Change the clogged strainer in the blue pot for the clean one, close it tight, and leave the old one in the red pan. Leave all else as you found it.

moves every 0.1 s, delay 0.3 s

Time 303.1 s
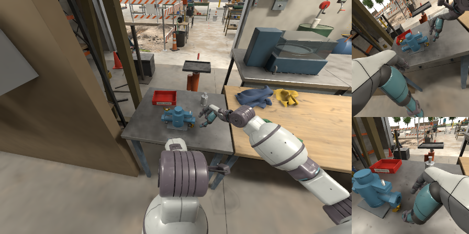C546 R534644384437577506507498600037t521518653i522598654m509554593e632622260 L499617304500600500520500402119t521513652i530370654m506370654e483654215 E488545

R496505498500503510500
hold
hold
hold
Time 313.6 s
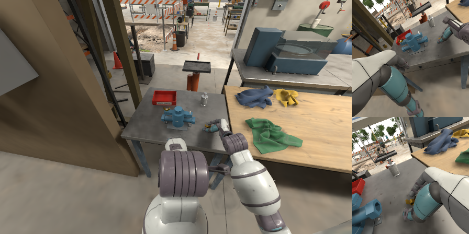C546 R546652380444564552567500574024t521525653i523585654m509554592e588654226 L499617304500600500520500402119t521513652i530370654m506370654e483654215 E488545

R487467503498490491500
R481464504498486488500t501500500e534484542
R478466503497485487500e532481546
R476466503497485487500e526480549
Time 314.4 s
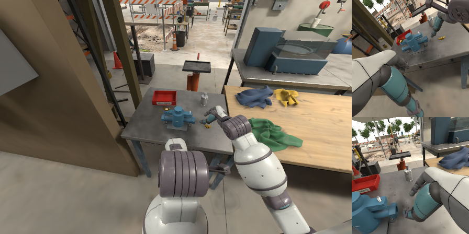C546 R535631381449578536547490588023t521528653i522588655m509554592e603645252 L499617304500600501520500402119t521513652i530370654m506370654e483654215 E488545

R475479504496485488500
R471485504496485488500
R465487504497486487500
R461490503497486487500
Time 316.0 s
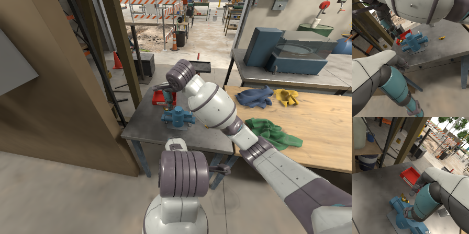C546 R485611384501600500468500595023t521528653i522588655m509554592e580617314 L499617304500600500520500402119t521513652i530370654m506370654e484654215 E488545

R500508492
R501515485
R503521485e512510486
R503520491
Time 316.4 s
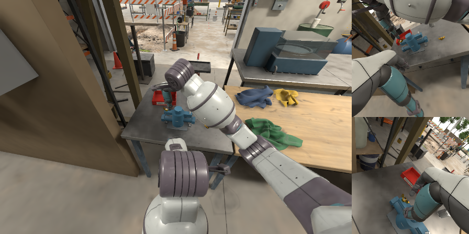C546 R485611384500600500468500595023t521528653i522588655m509554592e580618314 L499617304500600500520500402119t521513652i530370654m506370654e483654215 E488545

R502521496
R500520499
R505513503
R509505506
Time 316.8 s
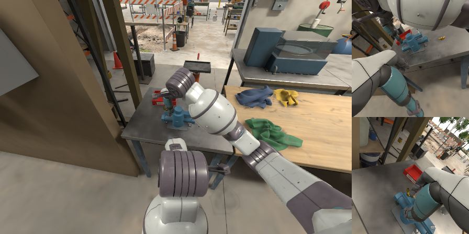C546 R485619379500600500468500595023t521528653i522588655m509554592e583622309 L498617304500600501520500402119t521513652i530370654m506370654e483654215 E488545

R512500511
R510500515
R505500521500500500500
R497500523
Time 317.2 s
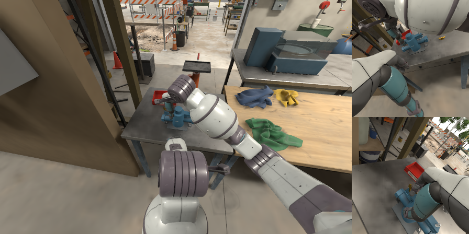C546 R488623380500600500468500595022t521528653i523588655m509554592e586623307 L499617304500600500520500402119t521513652i530370654m506370654e483654215 E488545

R486501518i498504501
R478501508
R475500495i499504501
R479499487
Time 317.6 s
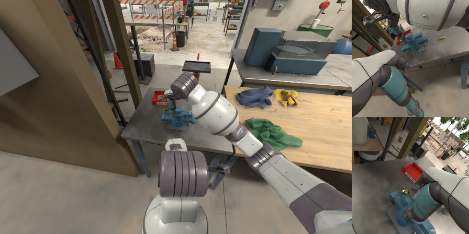C546 R488623388500600500468500595021t521528653i523586654m509554592e583621310 L498617304500600501520500402119t521513652i530370654m506370654e483654215 E488545

R488499479
R499500477i500498499
R511499480e515503492
R519500487i500495499e521500492
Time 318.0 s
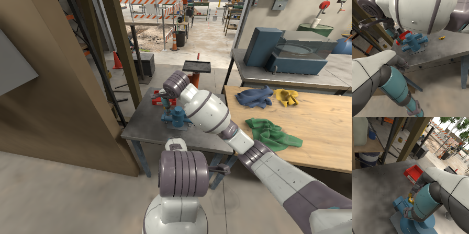C546 R480623386500600500468500595024t522528653i522592656m509554592e578622310 L499617304500600500520500402119t521513652i530370654m506370654e483654215 E488545

R524500498i500494499
R524500509
R517499519i500496499
R507500524
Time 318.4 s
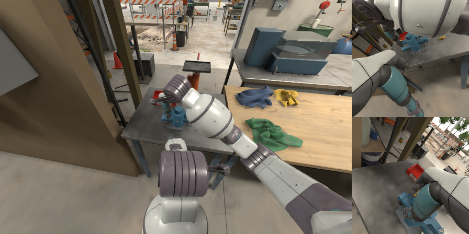C546 R484623379499600500467499595024t522528653i522591655m509554592e585623307 L499617304500600500520500402119t521513652i530370654m506370654e483654215 E488545

R495500523i499501500
R485501518i499504501
R478501507i499505501
R475500497i499505501
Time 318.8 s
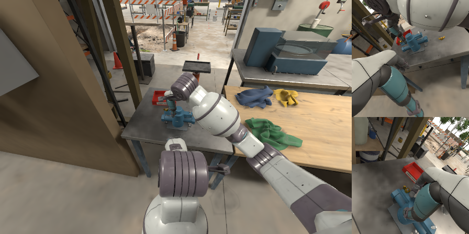C546 R489623386500600500467500595020t521528653i523583653m509554592e585621309 L498617304500600501520500402119t521513652i530370654m506370654e483654215 E488545

R480499486i499504501
R487499479i499502501
R500500477
R510500480
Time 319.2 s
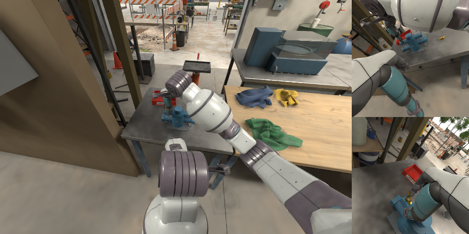C546 R481623388500600500468500595023t522528653i522589655m509554592e578621311 L499617304500600500520500402119t521513652i530370654m506370654e483654215 E488545

R520500488i500496499
R524500497i501494499e522498494
R523499510i500494499
R518500519
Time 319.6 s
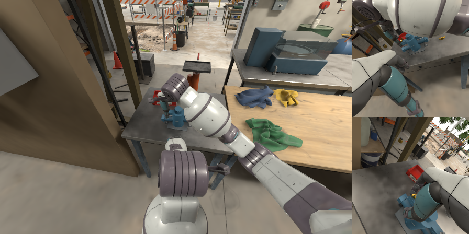C546 R482623380499600500468499595025t522528653i522593656m509554592e582624308 L499617304500600500520500402119t521513652i530370654m506370654e483654215 E488545

R506500524
R496500524
R484500517i499503500
R478500508i499504500
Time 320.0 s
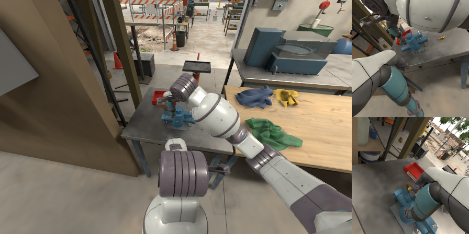C546 R489623383500600500467500594021t522528653i523584654m509554592e587621308 L499617304500600501520500402119t521513652i530370654m506370654e483654215 E488545

R475500496i499505500
R479499487i499504500
R488500478i499502500
R499500477
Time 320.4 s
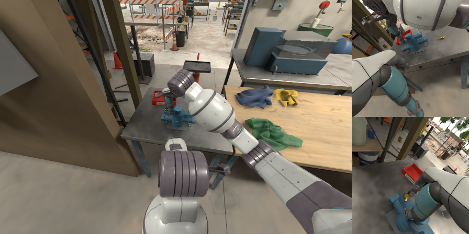C546 R484623389500600500468500595022t522528653i522586654m509554592e579620311 L499617304500600500520500402119t521513652i530370654m506370654e483654215 E488545

R511500480
R520500487i500496500
R524500498i500495499e522497494
R524500509i500495499
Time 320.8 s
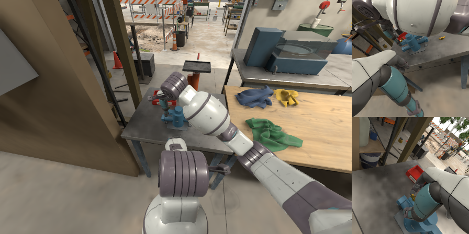C546 R480623381500600500468500595025t522528653i522593655m509554592e580623309 L499617304500600500520500402119t521513652i530370654m506370654e483654215 E488545

R517499519
R507500524i499499500
R494500524
R484501518i499503501
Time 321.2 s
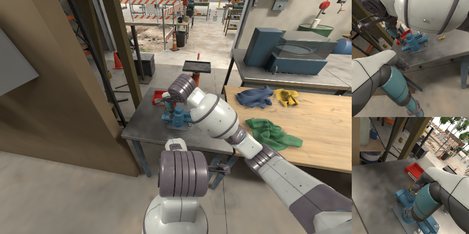C546 R489623381499600500467500594022t522528653i523586654m509554592e587622308 L499617304500600501520500402119t521513652i530370654m506370654e483654215 E488545

R477501506i499504501
R475499496i499504501
R480499486i499503501
R487500480i499501500
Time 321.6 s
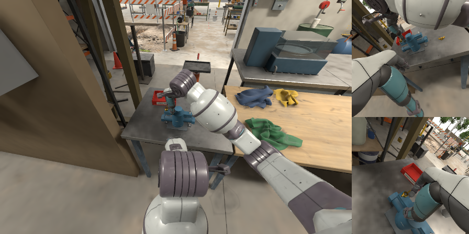C546 R486623389500600500468500595021t522528653i523585654m509554592e581620311 L498617304500600500520500402119t521513652i530370654m506370654e483654215 E488545

R500500477
R511500479
R521500488i500496499
R524500497i500494499
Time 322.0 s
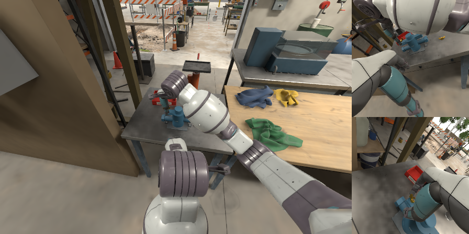C546 R479622383500600500468500595024t522528653i522592655m509554592e578622310 L499617304500600500520500402119t521513652i530370654m506370654e483654215 E488545

R523499510i500495499e518494498
R517499519i500497500e512492503
R506500524i499499500
R495501523i500501500
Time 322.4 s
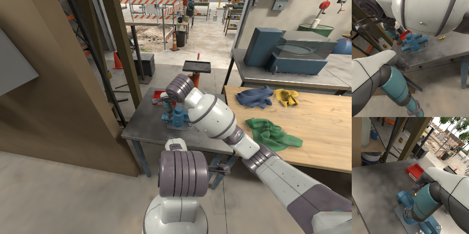C546 R487622379499600500467500594023t522528653i522588655m509554592e586623307 L499617304500600500520500402119t521513652i530370654m506370654e483654215 E488545

R483500515
R478500506
R479499497i500501500
R485500492
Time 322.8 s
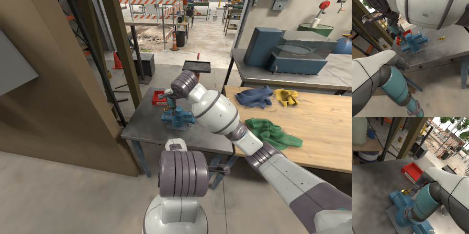C546 R488622388500600500468500595022t522528653i522587654m509554592e583620310 L498617304500600500520500402119t521513652i530370654m506370654e483654215 E488545

R491500490
R495501493t500502500i500499500
R501501502t500505500i500496500
R504503510t500505500
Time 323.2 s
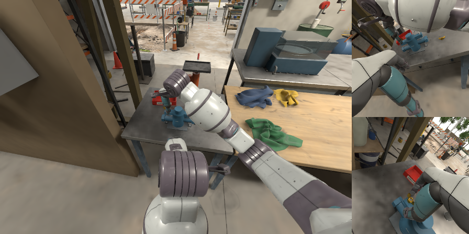C546 R481622387500600500468500595022t522528653i522588654m509554592e578621311 L499617304500600500520500402119t521513652i530370654m506370654e483654215 E488545

R506505516t499505500i500496500
R506507515t500504500i501496500
R504505510t500504500
Rt500504500i500496500
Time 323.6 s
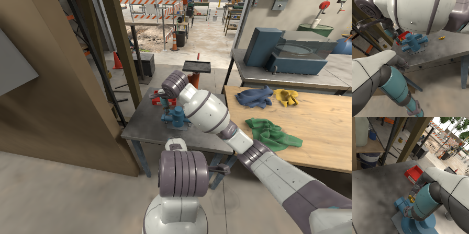C546 R481623388500600500468500595016t522532653i523585654m509554592e578621312 L499617304500600500520500402119t521513652i530370654m506370654e483654215 E488545

R500500500t500504500i500497500
Rt500504500i500496500
Rt500504500i501496500
Rt500505500
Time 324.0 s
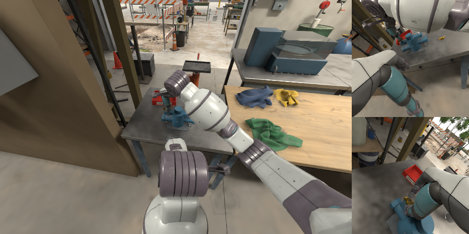C546 R482625392500600500468500595010t522537653i523580655m509554592e579620312 L499617304500600500520500402119t521513652i530370654m506370654e483654215 E488545

Rt500499500i500496501
Rt500499500
Ri500495500
Rt500503499
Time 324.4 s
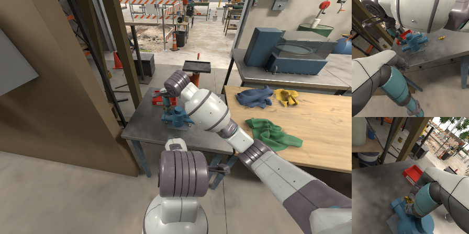C546 R482625391500600500468500595004t521540654i524576655m509554592e579621312 L499617304500600500520500402119t521513652i530370654m506370654e483654215 E488545

Rt500508498i501493498m500500499
Rt501513496i502490496m500499496
Rt501514497i502488496
Rt502513497m500500496
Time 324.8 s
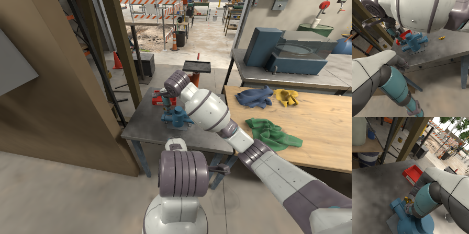C546 R482625392500600500468500595004t521539653i524573655m509554592e579621312 L499617304500600500520500402119t521513652i530370654m506370654e483654215 E488545

Rm500500496
Rm500500496
Rm500500496
hold
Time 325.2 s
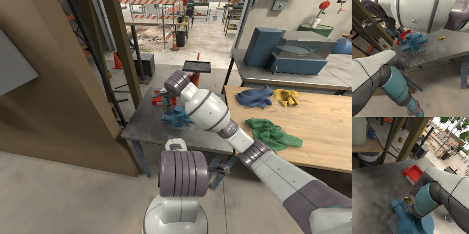C546 R482625391500600500468500595001t521541653i524573655m509554588e579621312 L499617304500600500520500402119t521513652i530370654m506370654e483654215 E488545

Rm500500496
hold
Li502500500m501500500
Rm500501498 Li503500500m502500500
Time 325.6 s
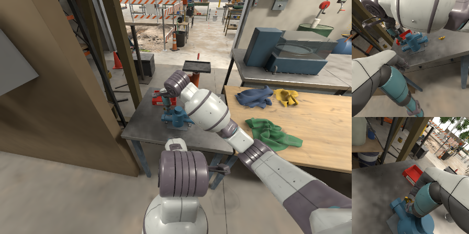C546 R482625391500600500468500595001t521541653i524573655m509554584e579621312 L499617304500600500520500402119t521513652i530370654m506370654e483654215 E488545

Li503500500m503500500
hold
Rm500501499
hold
